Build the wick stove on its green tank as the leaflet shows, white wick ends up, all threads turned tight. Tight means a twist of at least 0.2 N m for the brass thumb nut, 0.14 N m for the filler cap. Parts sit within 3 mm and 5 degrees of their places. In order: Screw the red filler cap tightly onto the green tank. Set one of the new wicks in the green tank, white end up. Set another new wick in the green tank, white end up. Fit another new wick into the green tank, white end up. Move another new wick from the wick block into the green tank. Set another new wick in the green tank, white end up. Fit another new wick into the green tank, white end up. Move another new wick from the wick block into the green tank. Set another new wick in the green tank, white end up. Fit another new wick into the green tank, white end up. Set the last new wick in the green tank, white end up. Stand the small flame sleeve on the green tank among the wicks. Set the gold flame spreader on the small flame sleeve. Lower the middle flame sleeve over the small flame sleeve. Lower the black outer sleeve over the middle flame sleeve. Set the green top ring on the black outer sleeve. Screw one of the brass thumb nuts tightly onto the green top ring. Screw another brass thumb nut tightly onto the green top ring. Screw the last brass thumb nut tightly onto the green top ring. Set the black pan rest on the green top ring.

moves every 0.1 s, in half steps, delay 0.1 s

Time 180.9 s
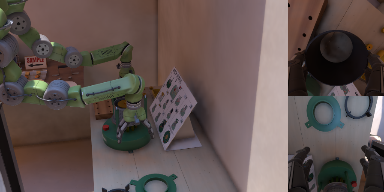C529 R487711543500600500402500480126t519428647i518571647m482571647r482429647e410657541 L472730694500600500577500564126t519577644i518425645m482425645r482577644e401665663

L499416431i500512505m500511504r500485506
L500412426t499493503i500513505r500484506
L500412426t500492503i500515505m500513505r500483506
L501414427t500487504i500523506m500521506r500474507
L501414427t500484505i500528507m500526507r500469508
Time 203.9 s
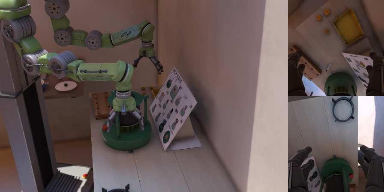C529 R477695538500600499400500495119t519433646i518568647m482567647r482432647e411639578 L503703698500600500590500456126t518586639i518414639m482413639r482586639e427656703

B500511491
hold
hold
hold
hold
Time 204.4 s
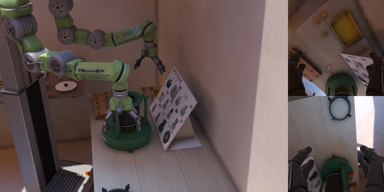C529 R475695539500600500400500498119t519433646i518568647m482567647r482432647e410639582 L505702698500600500589500454126t518586639i518414639m482413639r482586639e430656706

hold
hold
hold
hold
hold
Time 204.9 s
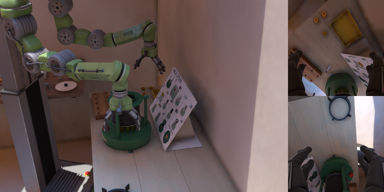C529 R475695539500600500400500498119t519433646i518568647m482567647r482432647e410639582 L505702698500600500589500454126t518586639i518414639m482413639r482586639e430656706

Lt500497502i500501501m500501501r500499501
L498502504500494500500t500492505i500507504m500507504r500494504
L498506511500484500500t500487507i500512507m500513507r500488507
L499516523500462500500t500488505i500513506m500513506r500487506
L502528533500442500500t500491503i500511504m500511504r500488504
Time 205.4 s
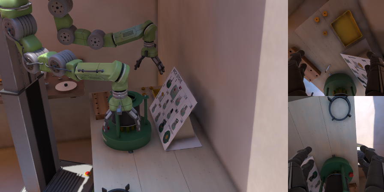C529 R474696539500600500400500498119t519433646i518568647m482567647r482432647e410639582 L505703699500600500591500458126t518579644i518419642m482419642r482581642e430657707

L505538544500424500500i500510502m500509502r500490502
L505542548499414498500t500498500i500511501m500511501r500489501
L504544549499410498500t500497499i500513500m500513500r500487500
L504544549500408500500t500495500i500512500m500512500r500488500
L504544549500408500500t500490500i500511500m500512500r500488500
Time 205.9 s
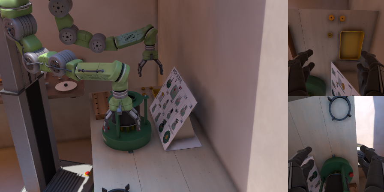C529 R475695539500600500400500498119t519433646i518568647m482567647r482432647e410639582 L507713709500600500597500524115t518569647i518438647m482437647r482562647e431664711

L505544551502408499500t500490500i500512500m500512500r500488500
L503544552502408499500t500491500i500512500m500512500r500488500
L504544549500408500500t500491500i500512500m500512500r500488500
L504544549499408498500t500491500i500512500m500512500r500488500
L505544551500408497500t500490500i500512500m500512500r500488500
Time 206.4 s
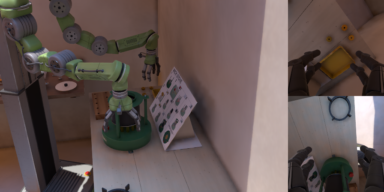C529 R475695539500600500400500498119t519433646i518568647m482567647r482432647e410639582 L509725722499600500548500588083t518555647i518455647m482455647r482544647e432670716

L504544549502408499500t500490500i500512500m500512500r500488500
L504544549500408500500t500490500i500505500m500505500r500495500
L504544549500406500500t500490500i500505500m500505500r500495500
L504542549500408497500t500488500i500504500m500504500r500496500
L503540545500416497500t500495500i500502500m500501500r500499500
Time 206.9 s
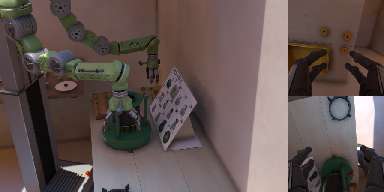C529 R475695539500600500400500498119t519433646i518568647m482567647r482432647e410639582 L510737735499600500467500594055t518539647i518468647m482468647r482531647e435671721

L501536539502426499500t500495499i500511498m500511498r500490498
L502534526500450500500t500498500i500501500m500501500r500499500
L501530514500472500500t500496499i500504499m500504499r500496499
L499518506t500489498i500512497m500512497r500488497
Lt500500501i500498500m500498500r500501500
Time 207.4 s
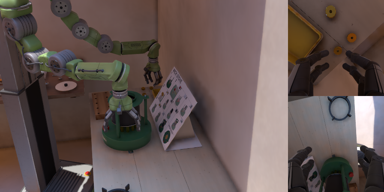C529 R475695539500600500400500498119t519433646i518568647m482567647r482432647e410639582 L512748744499600500422500562038t518530646i518475646m482475646r482525646e438670726

L497498500500500497500t500500501i500495501m500495501r500505501
Lt500503501i500491502
hold
hold
hold
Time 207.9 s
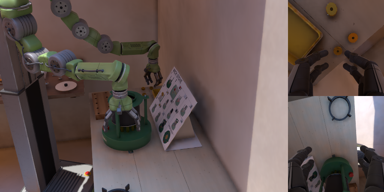C529 R474695539500600500400500498119t519433646i518568647m482567647r482432647e410639582 L512748744500600500421500562039t518528647i518472647m482473646r482527646e438670725

L496500498
L498498497
L498498497
hold
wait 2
L495504506
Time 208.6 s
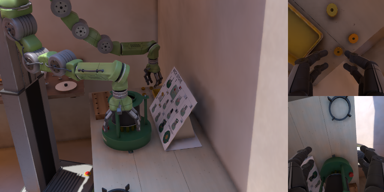C529 R475695539500600500400500498119t519433646i518568647m482567647r482432647e410639582 L512748743500600500421500562039t518528646i518472647m482473646r482528646e437670725

L492512513
L493516510
L495514504t500497500i500503500m500502500r500498500
L498516501t500492500i500508500m500508500r500492500
L497518500t500488500i500512500m500511500r500489500
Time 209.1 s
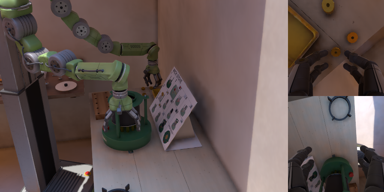C529 R475695539500600500400500498119t519433646i518568647m482567647r482432647e410639582 L511752745500600500421500562037t518526646i518473647m482473646r482527646e438670726

L497512500t500488500i500512500m500511500r500489500
Lt500498499i500504499m500503499r500497499
L497500500t500494497i500511496m500508497r500492497
L497502500t500488494i500520491m500515493r500485493
Lt500485494i500522490m500518492r500482492
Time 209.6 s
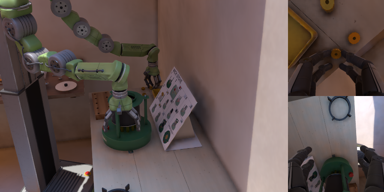C529 R474695539500600500400500498119t519433646i518568647m482567647r482432647e410639582 L511754745500600500421500562021t518519646i518481647m482486645r482514645e439670726

Lt500483494i500523490m500514494r500486494
hold
hold
L498480497500498500500
L496460488
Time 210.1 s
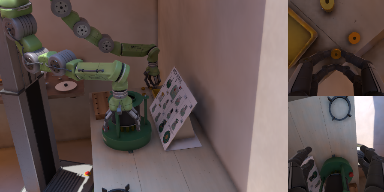C529 R475695539500600500400500498119t519433646i518568647m482567647r482432647e410639582 L511754745500600500421500562019t518518646i518482646m482494642r482506641e439670726

L495440462500492500500
L490432435500488500500
L489432414500484500500
L489440399501484502500
L489446394500484503500
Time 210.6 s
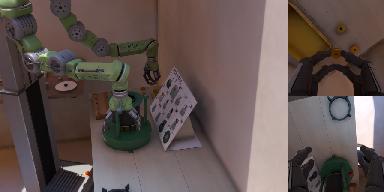C529 R474695539500600500400500498119t519433646i518568647m482567647r482432647e410639582 L509739731501600500416501554019t518517646i518482646m482494642r482506641e433674720

L489446397498484501500
L489446397498484501500
L489446397498484501500
L489446397498484501500
L486446396498484501500
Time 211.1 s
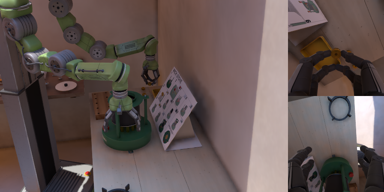C529 R475695539500600500400500498119t519433646i518568647m482567647r482432647e410639582 L507725703500600500409500542019t518517646i518482646m482494642r482506641e430674710

L487446398500484500500
L490446398500484500500
L490446398498484501500
L489446399498484501500
L487446398498486501500
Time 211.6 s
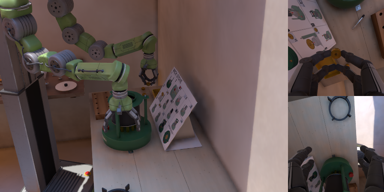C529 R475696539500600500400500498119t519433646i518568647m482567647r482432647e410639582 L504712676500600501404500528019t518517646i518482646m482494642r482506641e432670698

L487446398499486498500
L489446399499484498500
L487446401498484501500
L487444401498484501500
L490444401498484501500
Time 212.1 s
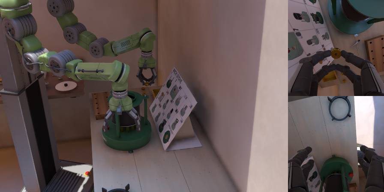C529 R474695539500600500400500498119t519433646i518568647m482567647r482432647e410639582 L502698649500600501401500514019t518517646i518482646m482494642r482506641e436661685

L490444401499484498500
L488446402499486498500
L487450411497486500500
L488456422498488501500
L492476449500492500500
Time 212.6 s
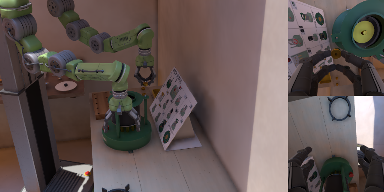C529 R475696539500600500400500498119t519433646i518568647m482567647r482432647e410639582 L499685623500600500400500500019t518517646i518482646m482494642r482506641e440648669

L494494472499496498500
L495502494
hold
L496498505
hold
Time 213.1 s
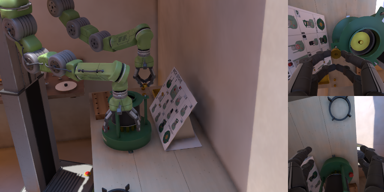C529 R475696539500600500400500498119t519433646i518568647m482567647r482432647e410639582 L499684617500600500400500497019t518517646i518482646m482494642r482506641e441644664

L498500504t500483492i500522491
L498514504
L498532507
L498544507
L498546507
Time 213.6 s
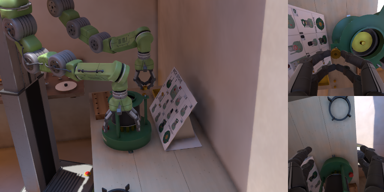C529 R474696539500600500400500498119t519433646i518568647m482567647r482432647e410639582 L499688618500600501400500498019t519517646i518481646m482494642r482506641e441646664

L498534507
L496524505
L498514504
L498514504
hold
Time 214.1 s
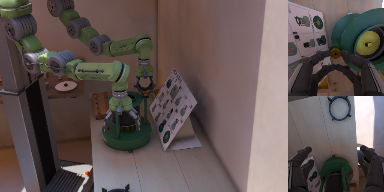C529 R474695539500600500400500498119t519433646i518568647m482567647r482432647e410639582 L499696618500600500400500498019t519517646i518482646m482494642r482506641e440650666

hold
hold
L507500502500546500500
L513500501500592500500
L516500498500614500500
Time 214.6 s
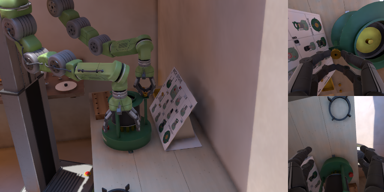C529 R474695539500600500400500498119t519433646i518568647m482567647r482432647e410639582 L500697618500600500402500519019t519517646i518482646m482494642r482506641e440650666

L514500495500616500500
L511500492500616500500
L509500489500614500500
L505500486499614498500
L502500486499616498500
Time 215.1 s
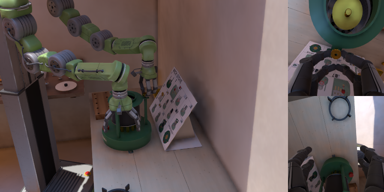C529 R474695539500600500400500498119t519433646i518568647m482567647r482432647e410639582 L503697615499600500465500594019t519517646i518482646m482494642r482506641e443643664

L497500485500616500500
L494500485502616499500
L491500487499616498500
L487500489499616498500
L484500492500614500500
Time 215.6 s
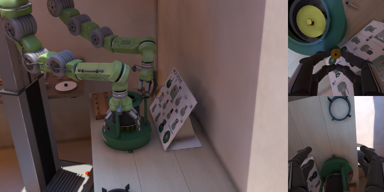C529 R474696539500600500400500498119t519433646i518568647m482567647r482432647e410639582 L502697610500600500571500570018t519517646i518482646m482494642r482506641e443638661

L482500493500614500500
L480500497500614500500
L478500501499616498500
L479500505499616498500i501522491
L481500509500616500500i501522491
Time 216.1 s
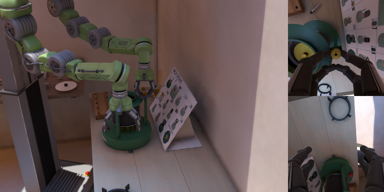C529 R474696539500600500400500498119t519433646i518568647m482567647r482432647e410639582 L498697609500600500599500485018t519517646i518482646m482494642r482506641e441638661

L482500513500616500500i501522491
L483500515500614500500i501522491
L487500517500614500500t499484494i501522491
L490500520500616500500i501522491
L494500522500616500500i501522491
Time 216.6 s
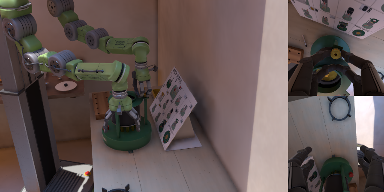C529 R474696539500600500400500498119t519433646i518568647m482567647r482432647e410639582 L495697612500600500537500407018t518516646i518482646m482494642r482506641e437640663

L496500522500616500500i502522491
L500500520500616500500t500484493i501522491
L504500519500614500500t500488495i501517494m500507497r500493497
L509500519500614500500t500496498i500506498m500502499r500498499
L509500516500600500500t500501500i500499500m500499500r500501500e511492502
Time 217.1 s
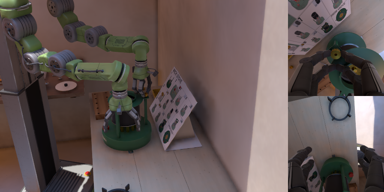C529 R474695539500600500400500498119t519433646i518568647m482567647r482432647e410639582 L495697616500600500439500421019t518517646i518482646m482494642r482506642e436638666

L502500506500524500500t500501500m500499500r500501500
L492498496500440500500t500501500i500498500m500498500r500502500
L487494489500394500500t500502500i500498500m500498500r500502500
L489492488500384500500t500505500i500494500m500492501r500508501
L492490489500384500500t500505500i500494500m500488503r500512503
